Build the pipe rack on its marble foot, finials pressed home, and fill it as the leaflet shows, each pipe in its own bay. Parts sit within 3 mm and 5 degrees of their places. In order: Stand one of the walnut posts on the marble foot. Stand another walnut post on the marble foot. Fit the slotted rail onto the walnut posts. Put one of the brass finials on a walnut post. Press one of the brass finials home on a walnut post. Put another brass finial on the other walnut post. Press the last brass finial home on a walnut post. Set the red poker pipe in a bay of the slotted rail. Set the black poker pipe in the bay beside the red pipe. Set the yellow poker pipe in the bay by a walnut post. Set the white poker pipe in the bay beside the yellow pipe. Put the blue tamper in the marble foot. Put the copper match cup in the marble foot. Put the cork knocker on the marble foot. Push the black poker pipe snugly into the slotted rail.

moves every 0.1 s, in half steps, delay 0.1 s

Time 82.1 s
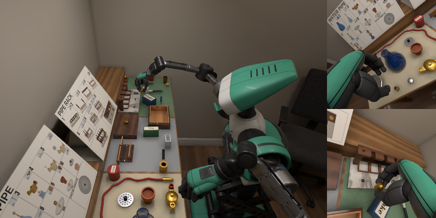C536 R469678536501600500409501542010t515535624i524561625m506559624r490543555l478542551e565654561 L531652349501600500600499503031t515476624i523430625m506430625r490459566l479461559e613654313

R389502472501506502500
R393502474501506502500
R409500478501506502500
R434500483
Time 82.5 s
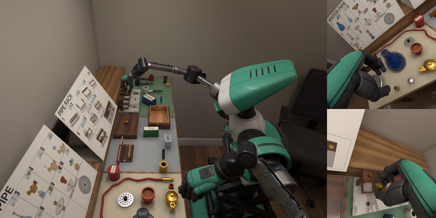C536 R446678530501600500411501546010t515535624i524561625m506559624r490543555l478542551e547652548 L531652349501600500600499503031t515476624i523430625m506430625r490459566l479461559e613654313

R461500492502502503500
R483500499
hold
hold
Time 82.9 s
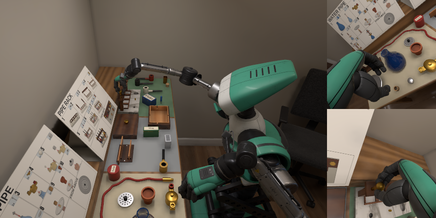C536 R443678530500600500412500547010t515535624i524561625m506559624r490543555l478542551e543652544 L531652349501600500600499503031t515476624i523430625m506430625r490459566l479461559e613654313

hold
hold
R500500500499500503500e505494504
R501500502498500504500
R499502503494500506500
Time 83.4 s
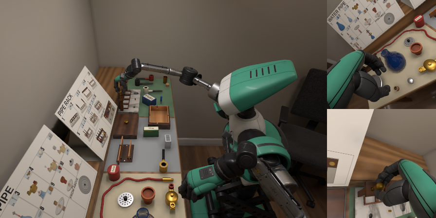C536 R442678530499600500412499547010t515535624i524561625m506559624r490543555l478542551e544651545 L531652349501600500600499503031t515476624i523430625m506430625r490459566l479461559e613654313

R501508504493500507500
R499510503493500507500
R499510503496500505500
R500510500
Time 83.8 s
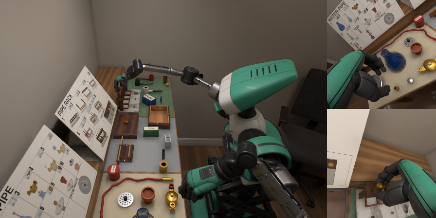C536 R442680530494600496412497547010t515535624i524561625m506559624r490543555l478542551e546653547 L531652349501600500600499503031t515476624i523430625m506430625r490459566l479461559e613654313

R501510502
R500510500
R500512500
R500512500
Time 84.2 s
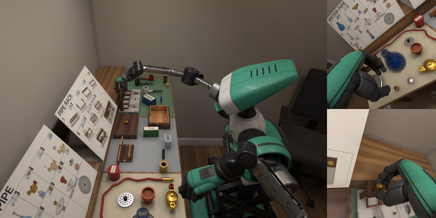C536 R442682530494600496412497547010t515535624i524561625m506559624r490543555l478542551e546654547 L531652349501600500600499503031t515476624i523430625m506430625r490459566l479461559e613654313

R500512500
R500510500
R500508500
R501506502
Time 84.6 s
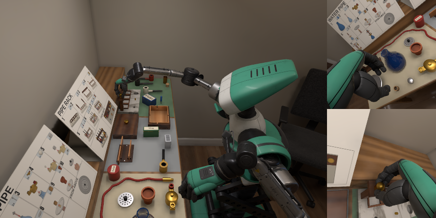C536 R442684530494600496412497547010t515535624i524561625m506559624r490543555l478542551e547655548 L531652349501600500600499503031t515476624i523430625m506430625r490459566l479461559e613654313

R501504502
hold
R500504500
hold
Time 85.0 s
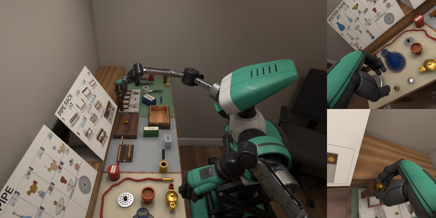C536 R442685530494600496412497547010t515535624i524561625m506559624r490543555l478542551e547655548 L531652349501600500600499503031t515476624i523430625m506430625r490459566l479461559e613654313

R500500500
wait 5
Rt500508498i500495499m500497500
Rt500503500i500498500m500499500
Rt500499500i500501500m500501500
Rt500499500i499502500
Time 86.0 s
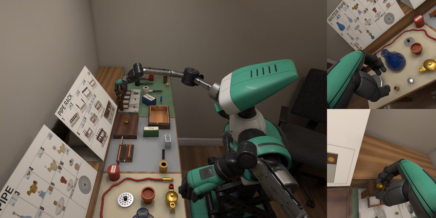C536 R442685530494600496412497547011t515535625i524561625m506559625r490543555l478542551e547655548 L531652349501600500600499503031t515476624i523430625m506430625r490459566l479461559e613654313

Rt500498499m500502499
Rt500498500i500503500m500503500
Rt500494500i500505500m500505500r500499501l500499501
Ri500504500m500505501r500499502l500500503
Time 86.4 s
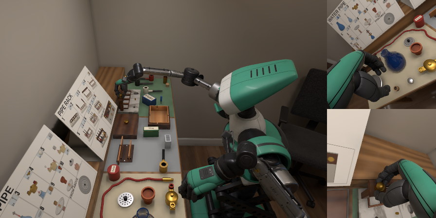C536 R442685530494600496412497547016t515532624i524564625m506562624r490543555l478542551e547655548 L531652349501600500600499503031t515476624i523430625m506430625r490459566l479461559e613654313

Ri500502500r500498506l501498505
Rt500498500r500499504l501499503
Rr500498506l501498505
R500498500r500499505
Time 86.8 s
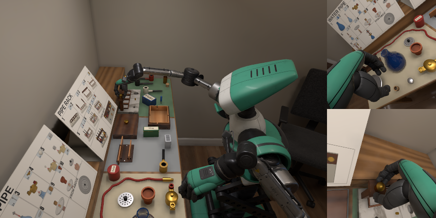C536 R442685530494600496412497547024t515527624i524567625m506566625r490541561l478540555e547655548 L531652349501600500600499503031t515476624i523430625m506430625r490459566l479461559e613654313

R500496500m500501500
R500492500l500500502
R502490499r500500501l500500501
R502488499
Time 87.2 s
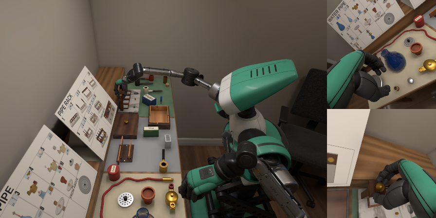C536 R442684530494600496412497547025t515527624i524567625m506567625r490540565l479539559e547654548 L531652349501600500600499503031t515476624i523430625m506430625r490459566l479461559e613654313

R500488500
R500490500
R500494500
hold
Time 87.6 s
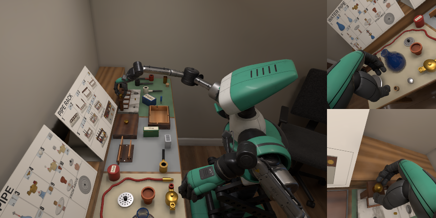C536 R442682530494600496412497547025t515527624i524567625m506567625r490540566l479539560e546654548 L531652349501600500600499503031t515476624i523430625m506430625r490459566l479461559e613654313

Rt500503500i500497500m500498500
Rt500505500i500495500m500496500
Ri500495500m500496500
Rt500504500i500495500m500496500
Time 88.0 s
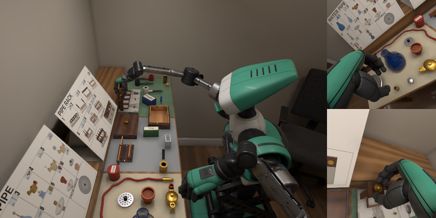C536 R442682530494600496412497547019t515530624i524563625m506565625r490540566l479539560e546654547 L531652349501600500600499503031t515476624i523430625m506430625r490459566l479461559e613654313

Rt500504500i500495500m500496500
Rt500499500i500499500m500496500
Ri500500499m500495500
Rt501507498i499496498m500499499
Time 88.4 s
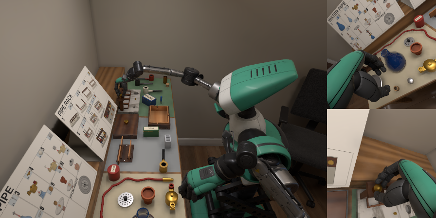C536 R442682530494600496412497547016t515530625i524561626m506561625r490540566l479539560e546654547 L531652349501600500600499503031t515476624i523430625m506430625r490459566l479461559e613654313

Rt501516496i499492498m500497498r500500498l500501498
Rr500500497l501500497
Rt501515496i499491498m500495498l501501497
Rt502514495i498490497m499494497r500500497l501501497
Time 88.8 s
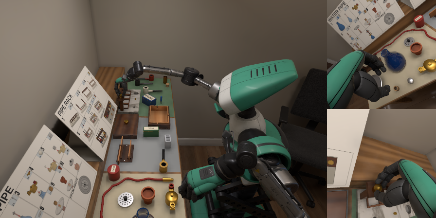C536 R442682530494600496412497547012t514533624i524561626m506561625r490540563l479539557e546654547 L531652349501600500600499503031t515476624i523430625m506430625r490459566l479461559e613654313

R500502500t503514495r500500497
R500506500t503515495l500500498
R500508500m500495498r500500497l500500498
R501510502t503517494i498489496m500494498l500500498
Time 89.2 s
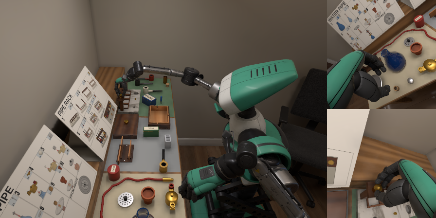C536 R442682530494600496412497547011t514534624i524560626m506559624r491540560l479540555e546654548 L531652349501600500600499503031t515476624i523430625m506430625r490459566l479461559e613654313

R500512500t504519493i497488496r499501497l500501498
R500514500t504520492i497487495m500493497l500501498
R498518501
R499520503t504520493r500501499l500501499
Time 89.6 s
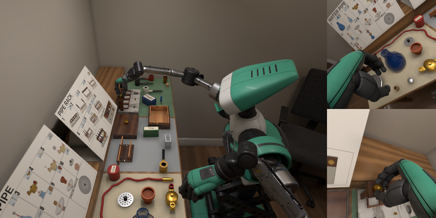C536 R442682530493600496412496547011t514534624i524560626m506559624r490541557l479541552e547654548 L532652349501600500600499503031t515476624i523430625m506430625r490459566l479461559e613654313

R499522503m500494498
R500524500
R498526501r500502499
R499528503
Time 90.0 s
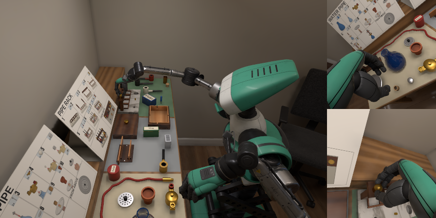C536 R442683530493600496412496547011t514534624i524560625m506559624r490542557l478542551e547654548 L532652349501600500600499503031t515476624i523430625m506430625r490459566l479461559e614654313

R498502501500500500500 L497500502
R498502501499500498500t503521493i498489496m500493497
hold
hold
